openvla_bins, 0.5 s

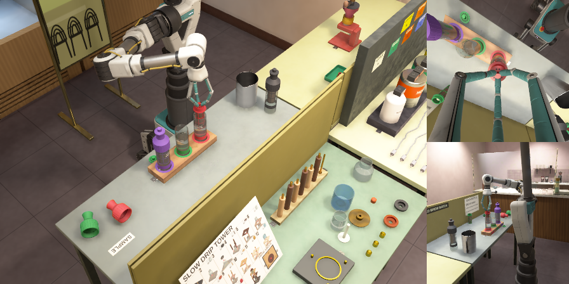R -60 -165 1938, 2 69 72, 67 -55 50, 8, tips 0 -10 198, 9 5 198, -9 6 198. Base. Camera 1546, -1 -68 -73

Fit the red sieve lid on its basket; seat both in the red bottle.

128 142 142 128 128 128 0 128 121 130 138 134 133 118 133 133 128 128 128
